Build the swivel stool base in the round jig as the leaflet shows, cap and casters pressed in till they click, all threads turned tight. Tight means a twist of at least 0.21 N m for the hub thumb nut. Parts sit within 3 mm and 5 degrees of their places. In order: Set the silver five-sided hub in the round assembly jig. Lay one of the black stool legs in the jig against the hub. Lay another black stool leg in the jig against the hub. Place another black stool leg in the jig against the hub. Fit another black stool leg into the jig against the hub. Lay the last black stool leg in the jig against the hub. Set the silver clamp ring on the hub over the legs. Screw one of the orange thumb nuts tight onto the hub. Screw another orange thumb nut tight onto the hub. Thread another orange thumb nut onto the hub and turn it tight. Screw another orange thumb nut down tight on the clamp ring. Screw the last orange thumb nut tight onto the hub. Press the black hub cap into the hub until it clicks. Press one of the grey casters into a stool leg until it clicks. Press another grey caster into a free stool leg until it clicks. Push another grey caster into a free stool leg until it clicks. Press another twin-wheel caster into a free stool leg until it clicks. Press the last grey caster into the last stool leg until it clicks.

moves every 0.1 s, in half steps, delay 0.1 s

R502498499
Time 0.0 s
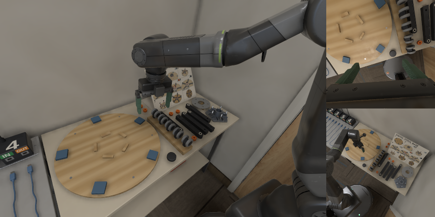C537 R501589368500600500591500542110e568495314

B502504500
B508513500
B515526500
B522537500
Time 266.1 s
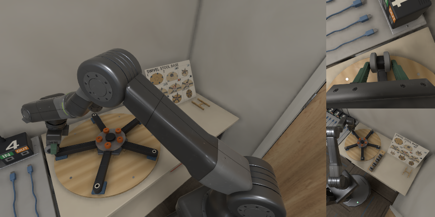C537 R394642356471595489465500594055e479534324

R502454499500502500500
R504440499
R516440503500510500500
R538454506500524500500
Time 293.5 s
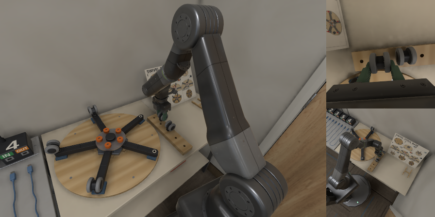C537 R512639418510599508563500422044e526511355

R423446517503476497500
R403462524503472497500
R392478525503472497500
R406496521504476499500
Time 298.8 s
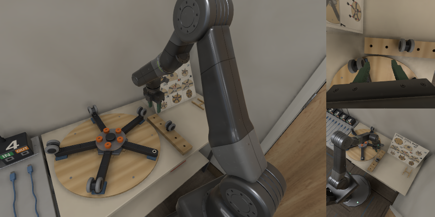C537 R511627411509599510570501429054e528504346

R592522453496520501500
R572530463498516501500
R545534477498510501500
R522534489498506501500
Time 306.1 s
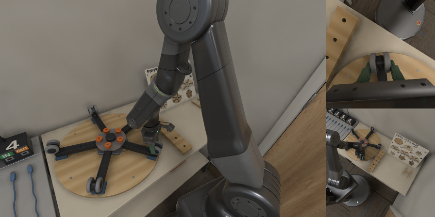C537 R505643361517598495473500404043e516502330

hold
hold
R502498499500500500511
hold
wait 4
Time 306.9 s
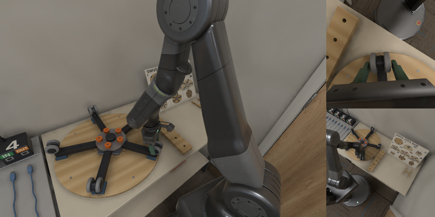C537 R505643361517598495473500404054e516502330

R502492499
R502474499
R500450500
R499428498
R490416501500500500525
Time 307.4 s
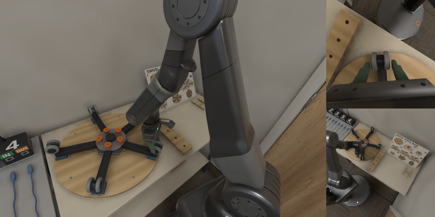C537 R505633361517598495473500404054e523496325

R473412507
R456416513
R442424515
R442438515
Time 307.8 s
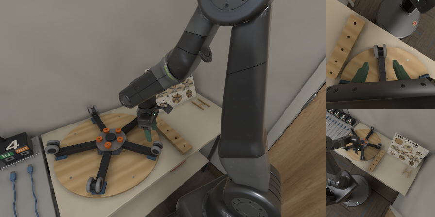C537 R496615364517598496473500404079e530492318

R454456513
R471474508
R489488504
hold
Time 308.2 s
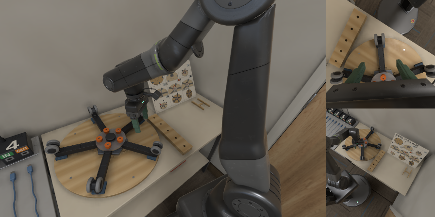C537 R488608366517598495473500404079e529492318

hold
hold
hold
hold
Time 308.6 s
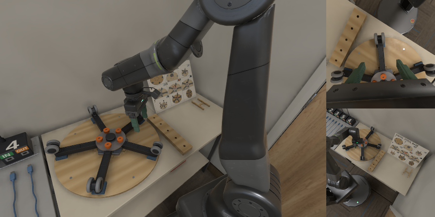C537 R489608366517598495473500404079e529492318

R504500499
hold
hold
hold
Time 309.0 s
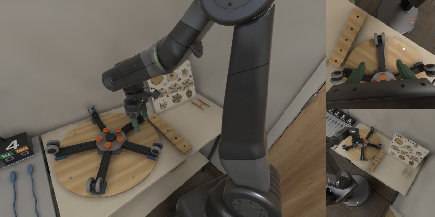C537 R489608366517598495473500404079e529492318

done
